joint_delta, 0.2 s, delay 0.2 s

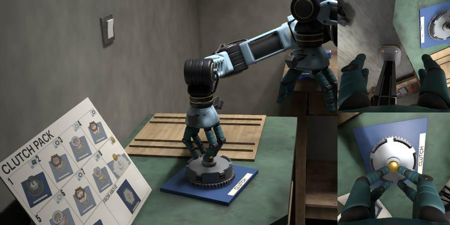R joints 54 51 -49 90 -112 101 112, 514 -316 96, 0 0 -100, -12 99 0, 17, tips 19 -16 131, 19 16 131, -19 16 131, -19 -16 131. L joints 99 2 -81 84 -82 100 -6, 405 -77 250, 0 0 -100, 0 -100 0, 112, tips 19 66 131, 19 -66 131, -19 -66 131, -19 66 131. Torso joints 737. Base. Camera 1408 483 628, -66 -68 -33, -70 71 -8

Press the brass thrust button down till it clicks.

R489498495494494484496483t500506499i500491498m500492498r500508498 L500499500497500500498500 B500500500
